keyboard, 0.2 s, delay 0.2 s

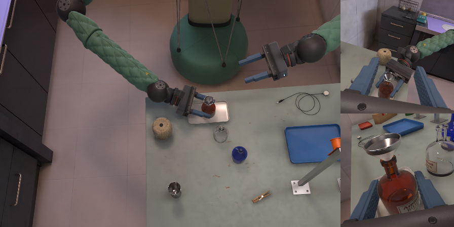R 53 1154 537, 93 27 -26, -27 1 -96, 54. L 165 933 562, -95 26 -19, -19 1 98, 56. Camera 1998, -8 91 41, 100 9 0

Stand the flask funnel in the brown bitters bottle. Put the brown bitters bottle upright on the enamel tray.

R> z19
